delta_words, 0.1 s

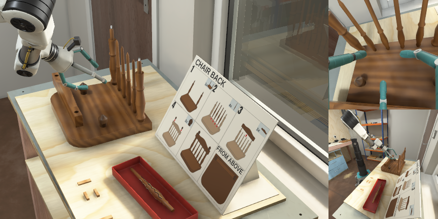R -236 860 1541, 54 69 48, 0 57 -82, 79, tips 0 -46 200, 40 23 199, -40 23 200. Base. Camera 1018, 0 54 84, 100 0 0

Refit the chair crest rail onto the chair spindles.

R left 23 down 3 away 6 tipnear 1 cw 9 tipleft 14 close 1t500500500i500500500m500500500 B500500500
